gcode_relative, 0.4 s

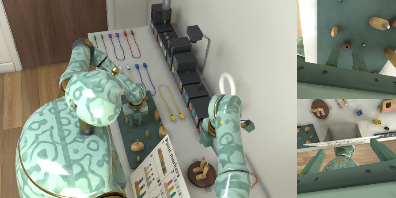R 411 -131 456, 0 0 -100, 0 -100 0, 110. L 340 392 38, 0 0 -100, 100 -8 0, 30. Base. Camera 1 -618 1322, 26 64 -72, 94 -33 4

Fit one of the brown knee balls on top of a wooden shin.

T2 G91 G1 X0.7 Y0.9 Z-13.7
